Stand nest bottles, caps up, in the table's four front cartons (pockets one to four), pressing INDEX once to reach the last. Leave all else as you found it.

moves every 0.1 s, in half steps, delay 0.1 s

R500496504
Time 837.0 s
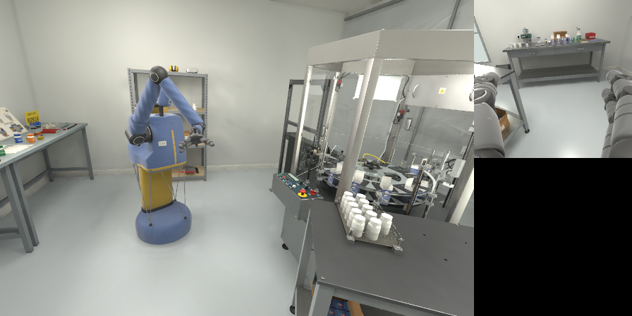C518 R446588550522508403403514479152t500408677i515590678m485590678e367492632

R500494504
R500488502e504494496
R500478502e504484496
R500466504e504472494
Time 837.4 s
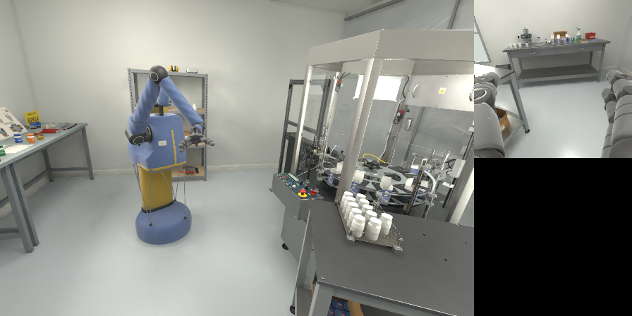C518 R446586550522508403403514479152t500408677i515590678m485590678e367490632

R500460504e504466494
R500450504e500458494
R500444504e494456496
R500448504e496458496
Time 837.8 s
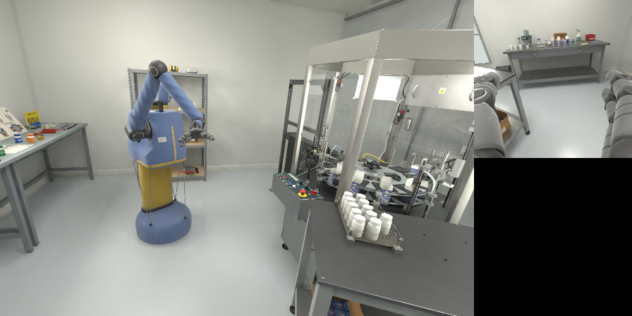C518 R446576550522508403403514479152t500408677i515590678m485590678e366481632

R500454502e502462494
R500454502e502460494
R500452502e502460494
R498452504e502460496
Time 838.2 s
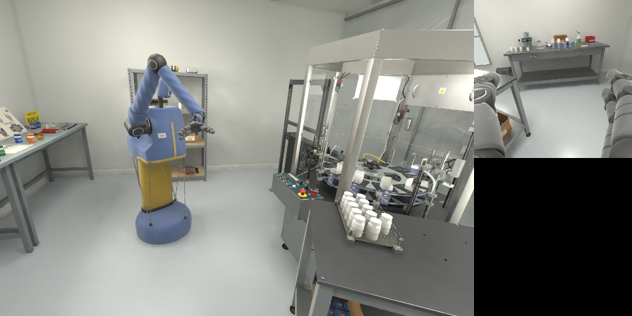C518 R446568550522508403403514479152t500408677i515590678m485590678e365474632

R500456504e504462496
R500460504e506464494
R500456504e504462494
R500452504e502460494
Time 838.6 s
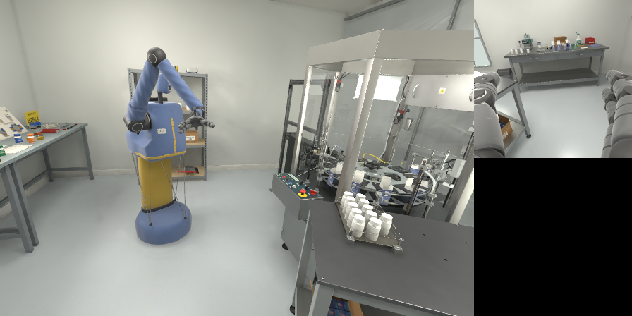C518 R446557550522508403403514479152t500408677i515590678m485590678e365463632

R500454504e504462496
R500456504e504462496
R500456504e502462494
R500454502e502462494
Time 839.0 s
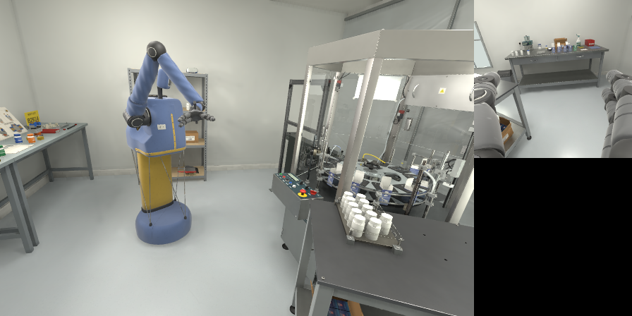C518 R446548550522508403403514479152t500408677i515590678m485590678e365454632

R500454502e502462494
R500456504e504462496
R500456504e504462496
R500458504e506464494
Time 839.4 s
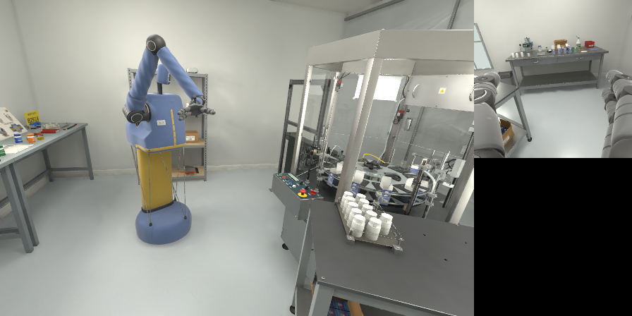C518 R446539550522508403403514479152t500408677i515590678m485590678e365445632

R500456504e504462494
R500454504e502462494
R500458504e504464494
R500466504e512468494
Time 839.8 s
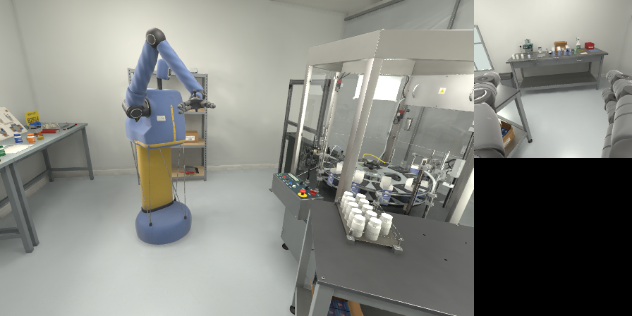C518 R446531550522508403403514479152t500408677i515590678m485590678e365436632

R500476504e514476494
hold
hold
hold
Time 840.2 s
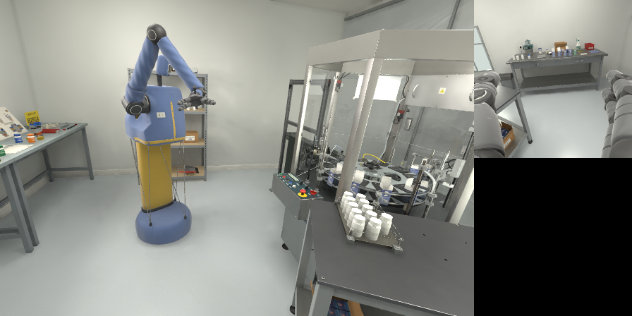C518 R446528550522508403403514479152t500408677i515590678m485590678e367432632

hold
hold
hold
R500492504
R500484504e502492496
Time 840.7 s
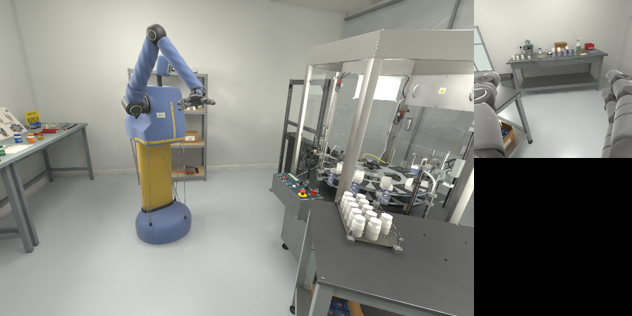C518 R445528550522508403403514479152t500408677i515590678m485590678e366432632

R500476504e504482496
R500466504e506472494
R500458504e504466494
R500448504e498458494
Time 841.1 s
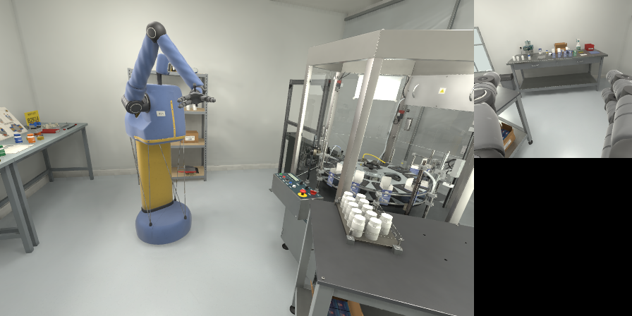C518 R445524550522508403403514479152t500408677i515590678m485590678e367428632

R500442504e492456494
R500448504e496460494
R500454504e502462494
R500456504e504462494
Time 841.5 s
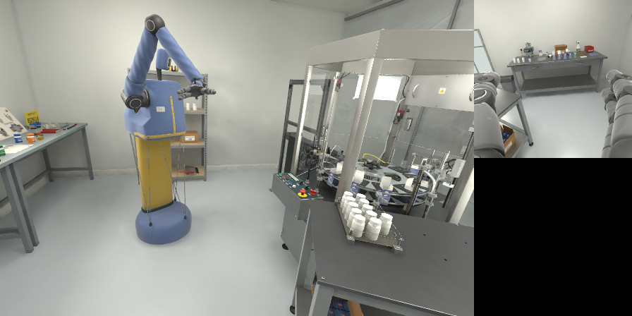C518 R445512550522508403403514479152t500408677i515590678m485590678e365416632

R500454504e504462494
R500458504e504462494
R500456504e504462494
R500454504e502462494
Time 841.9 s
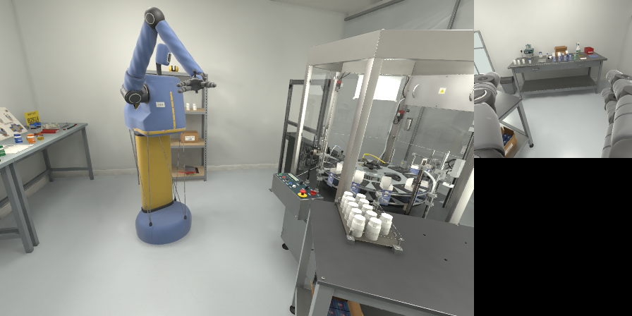C518 R446503550522508403403514479152t500408677i515590678m485590678e365407632

R500454504e502462494
R500458504e504464494
R500458504e506464494
R500456506e504462494
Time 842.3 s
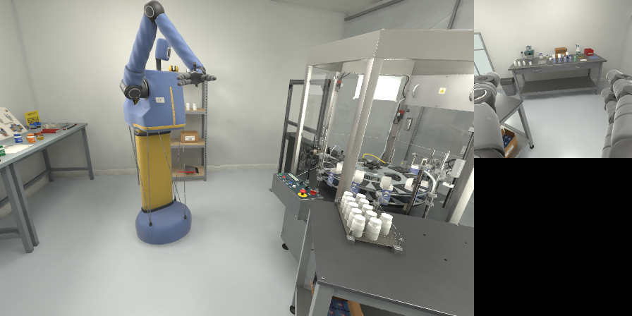C518 R446494550522508403403514479152t500408677i515590678m485590678e365398632

R500454506e502460494
R500454504e502462494
R500454504e502462494
R500456504e504462494
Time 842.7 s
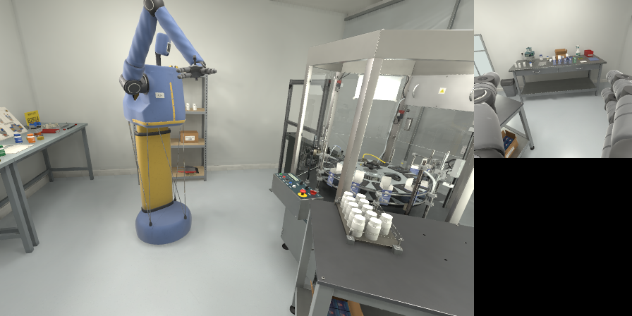C518 R446485550522508403403514479152t500408677i515590678m485590678e365389632

R500456504e504462494
R500456504e504464494
R500456504e504462494
R500454506e504462494
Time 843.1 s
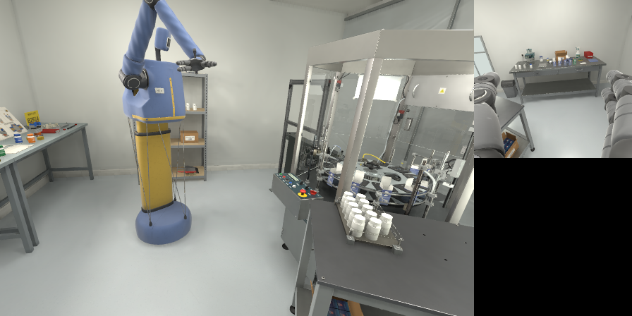C518 R446476550522508403403514479152t500408677i515590678m485590678e365380632

R500458506e506462494
R500464504e512466492
R500474504e512476492
R500486504
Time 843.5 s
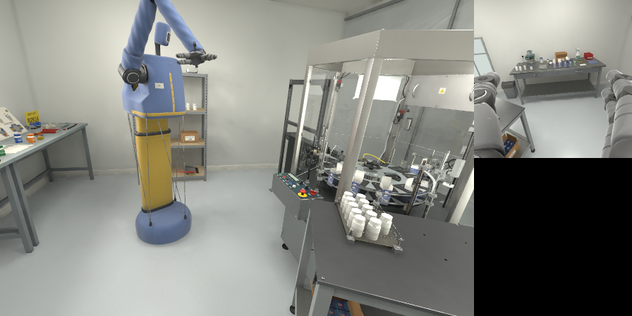C518 R445468550522508403403514479152t500408677i515590678m485590678e367372632

hold
hold
hold
hold
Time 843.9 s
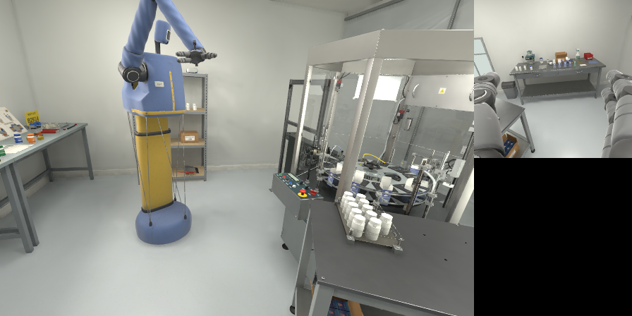C518 R446468550522508403403514479152t500408677i515590678m485590678e367372632

hold
R502496504508504496500t500508500i500492500m500492500e496494506
R504498502518508492500t500512500i500488500m500488500
R504500502532514489500t500511500i500489500m500489500
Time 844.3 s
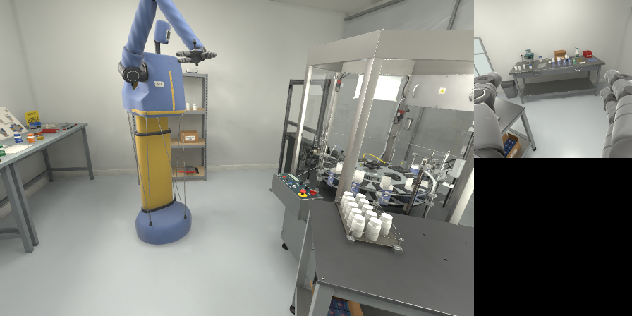C518 R446468550520511403403517482149t500413677i515585679m485585679e366371633

R502504498548518485500t500509499i500490499m500490499e430490436
R502502492560520482500t500506499i500489499m500489499
R500502492569520480500t500506500i500489500m500489500
R498502492575516480500t500506500i500488500m500488500
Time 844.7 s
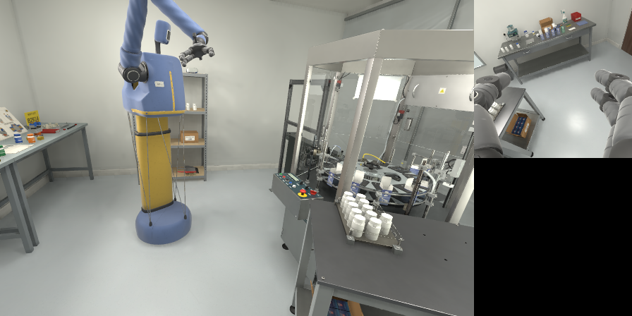C518 R446470549510549413406532508120t500426677i515568678m485568678e348369617

R496502492577514478500t500507500i500488500m500488500e391528377
R494504490577510478500t500508500i500488500m500488500e395542377
R494506492577508478500t500508500i500488500m500488500e401558375
R494508492579506478500t500509500i500488500m500488500e405574373
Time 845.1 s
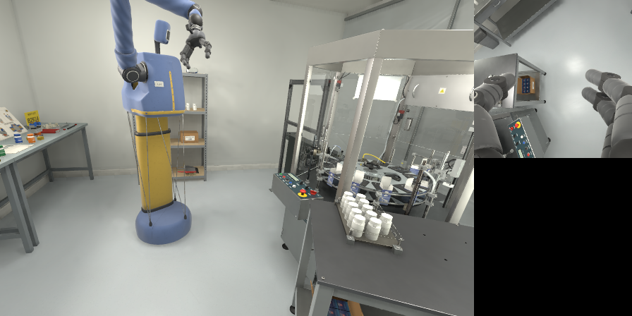C518 R445473547513582445412536531100t500434677i515556678m485556678e331373599

R494510490579504476500t500509500i500488500m500488500e409588374
R492514488577502474500t500510500i500488500m500488500e413602376
R488516488577500474500t500510500i500489500m500489500e417616378
R486518490579498474500t500510500i500495500m500495500e423628386
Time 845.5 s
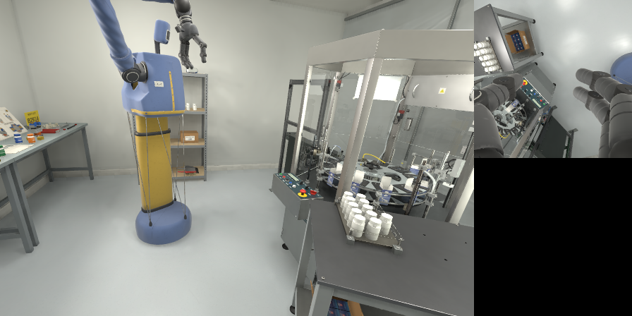C518 R444476545531595501419525554070t500447677i515540678m485540678e308395569

R486518490577498474500t500512500i500496500m500496500
R486518490571496474500t500512500
R486518492565496476500t500502500i500497500m500497500
R484518494559496478500t500510498i500490498m500490498
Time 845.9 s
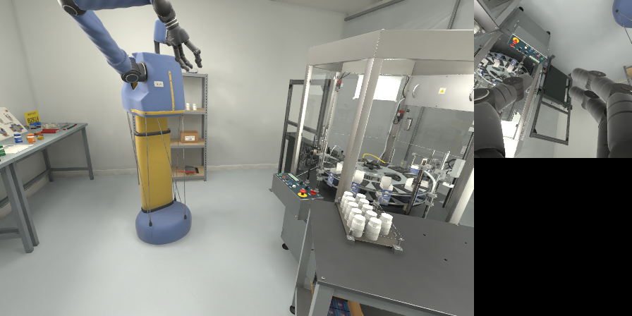C518 R441479543546576546421510561054t500459677i515536678m485536678e295422550

R482516494553494479500t500503500i500498500m500498500
R482514496547494481500t500513498i500493499m500493499
R484516498544496483500t500500501i500505501m500505501
R482516500538496485500
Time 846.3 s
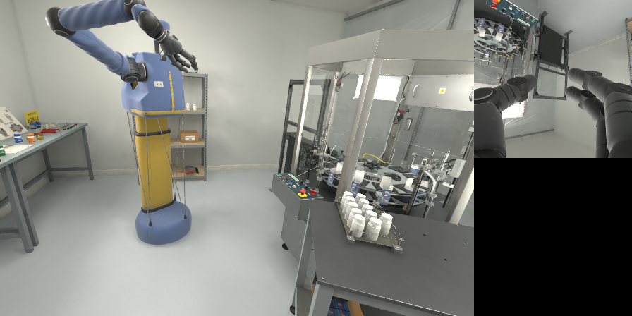C518 R438482541551553567420501560040t500467676i515530677m485530677e288441542

R482516500534496487500
R482512500532496487500
R482514502530496487500
R482514502530496489500
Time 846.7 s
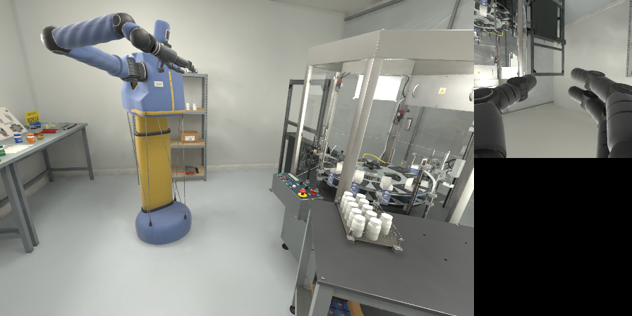C518 R433484540553528580418494557049t500464677i515535678m485535678e281466536

R482514500528496489500
R482514500526498489500
R482512500524498491500
R480510499524498491500
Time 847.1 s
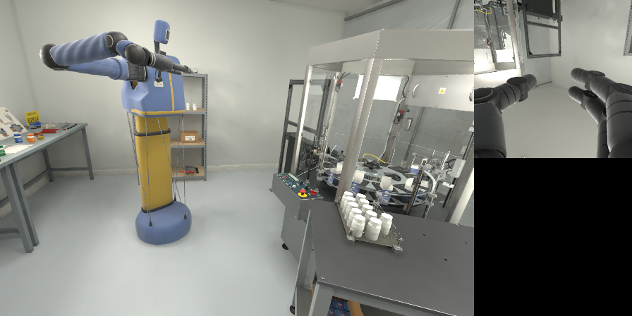C518 R429487539553511584416491554049t500464677i515535678m485535678e278480535

R480510499524498491500
R480512499522500491500
R480512495522500493500
R480510493524502493500
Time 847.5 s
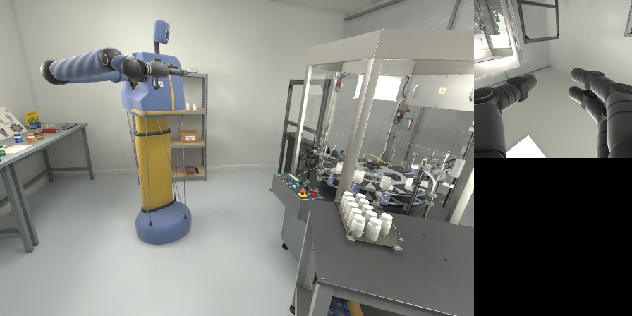C518 R424489537553493585415487552049t500464677i515535678m485535678e274501537

R478510489524502493500
R478512489522502491500
R478512489522502491500
R478512487522504493500
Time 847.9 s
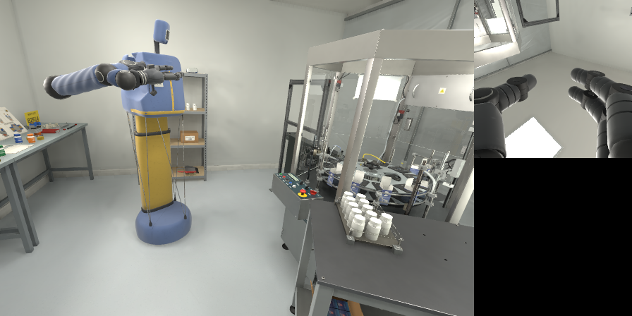C518 R420491534553479582415485551049t500464677i515535678m485535678e271515539

R476510485524504493500
R474510485524506493500
R474512485522506493500
R474510485522506493500
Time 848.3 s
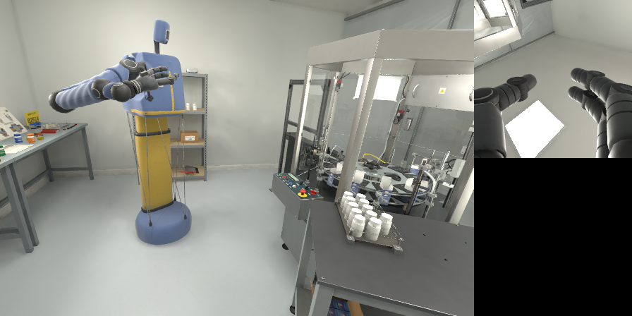C518 R414493529556463574417480552049t500464677i515535678m485535678e268538547

R472510483524508493500
R468512481526510493500
R466512481528510493500
R466512481528510493500
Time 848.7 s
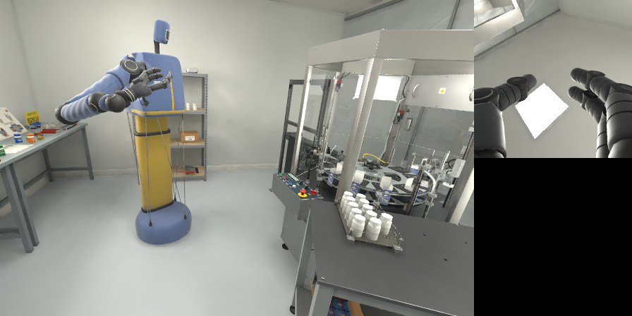C518 R408495525558450564419475553049t500464677i515535678m485535678e266552554

R466512481526510493500
R462512481530512493500
R457514479534516491500
R453516479536516491500
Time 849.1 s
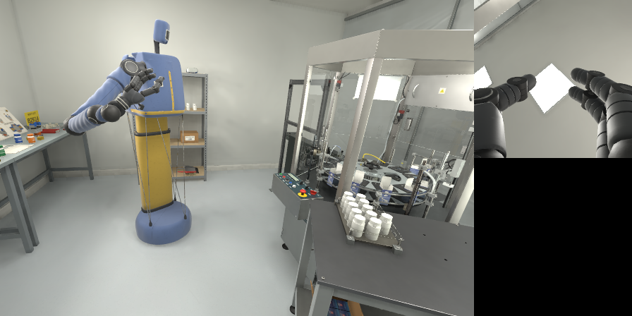C518 R400498519561436547423467554049t500464677i515535678m485535678e264571566

R451516479538518491500
R443516476546520491500
R431520472552522489500
R423522470558526488500
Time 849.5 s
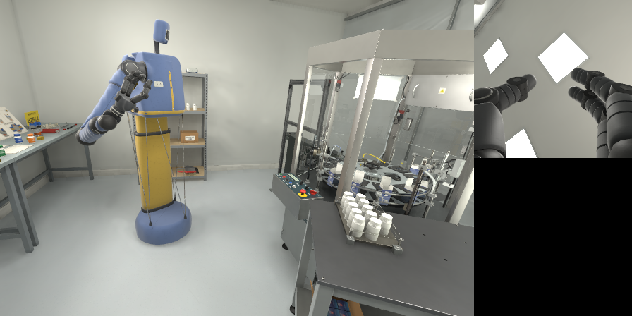C518 R388502513561423517428455553049t500463677i515535678m485535678e263592587

R415524468564528486500
R405528467570528484500
R401536469572528482500
R401546471573528478500e550566645
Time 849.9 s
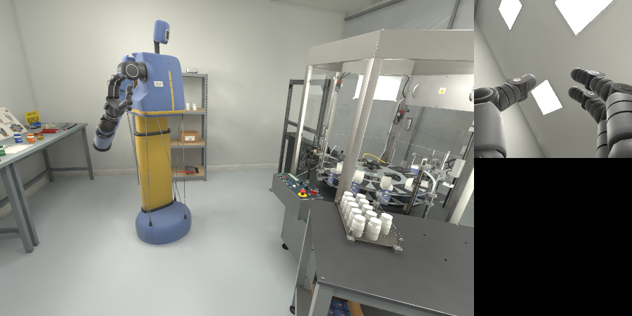C518 R366509503551423462433437539050t500463677i515535678m485535678e267616626

R405556474571528476500e561552630
R409564476567526474500e569542612
R412570480563524474500
R418574482557522475500
